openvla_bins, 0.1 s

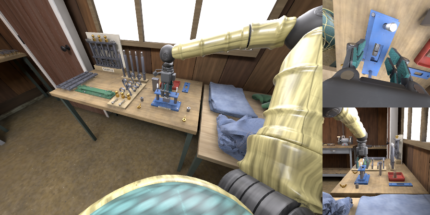R 35 -104 710, 0 74 67, 33 -64 70, 64. Base. Head -21 42. Camera 513, 0 -74 -67

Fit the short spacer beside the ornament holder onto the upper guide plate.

128 125 126 128 128 128 145 128 128 128 128 128
